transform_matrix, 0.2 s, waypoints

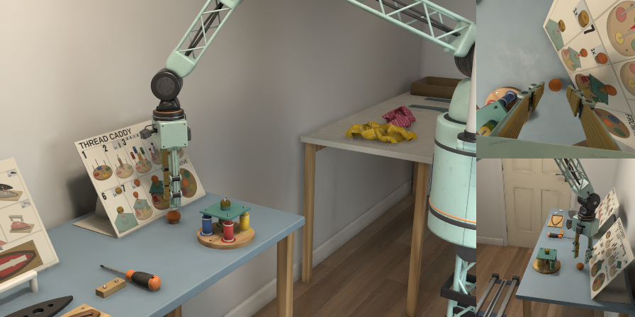R 746 539 87, 0 0 -100, 83 -55 0, 63. Base. Camera -423 1753 713, 58 -76 -29, -80 -60 -1
matrix: 0.552 0.834 -0.001 0.746 0.834 -0.552 0.002 0.539 0.001 -0.002 -1.000 0.087; gripper: 0.063
base: 0.000 0.000 0.000

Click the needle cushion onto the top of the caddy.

matrix: 0.545 0.838 0.001 0.746 0.838 -0.545 -0.001 0.539 0.000 0.001 -1.000 0.072
